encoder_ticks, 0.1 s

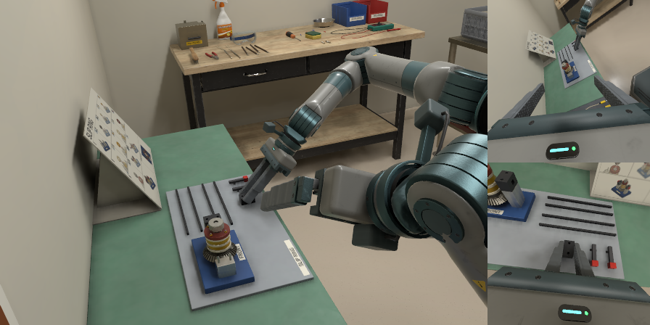R joints 109 100 -124 130 -138 50 56, 507 -538 29, 68 -8 -73, -13 -99 -1, 26. L joints 75 24 -31 96 101 -91 132, 615 22 348, 2 -82 -56, -88 25 -40, 128. Torso joints 659. Base. Camera 863 439 685, -30 -83 -47, -92 38 -8
3291,3183,633,3532,481,2617,2684,26,2897,2320,1692,3137,3192,1015,3551,128,659,0,0,2048

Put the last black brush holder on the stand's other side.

3301,3162,655,3547,502,2654,2698,17,2897,2321,1692,3137,3192,1015,3551,128,659,0,0,2048
